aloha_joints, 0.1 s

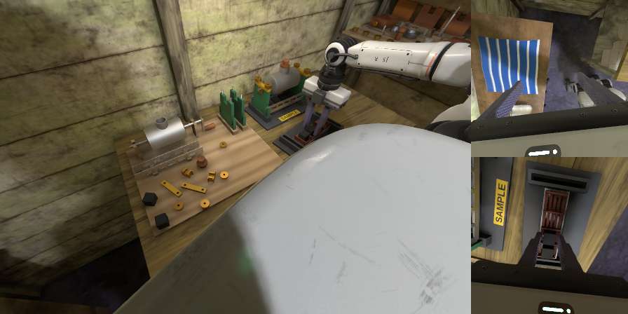R joints 88 100 -101 89 -89 77 84, 296 -625 59, 0 0 -100, -100 8 0, 38. L joints -34 128 37 86 121 -89 19, 466 398 295, 0 0 -100, 0 -100 0, 128. Torso joints 384. Base. Head -46 50. Camera 124 -55 529, 45 -46 -77, -72 -70 0
[-0.594, 2.237, 0.654, 1.501, 2.110, -1.559, 0.327, 1.00, 1.534, 1.748, -1.766, 1.555, -1.558, 1.344, 1.459, 0.30, 0.384, 0.000, 0.000, 0.000, -0.802, 0.874]

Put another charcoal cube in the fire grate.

[-0.594, 2.237, 0.654, 1.500, 2.110, -1.559, 0.326, 1.00, 1.536, 1.746, -1.764, 1.543, -1.543, 1.350, 1.445, 0.30, 0.384, 0.000, 0.000, 0.000, -0.802, 0.874]
